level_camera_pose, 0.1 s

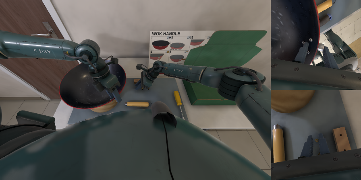R 10 522 392, -57 82 0, 1 0 100, 17. L -89 375 222, 26 94 -22, 72 -34 -61, 41. Base. Head 12 55. Camera 1366, 0 82 57, 100 0 0
R503630348443582500501500600017 L478594305526594478572466439041 B500500500 E500500

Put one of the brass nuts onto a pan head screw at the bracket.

R503632348 L478594306526594478572466439040
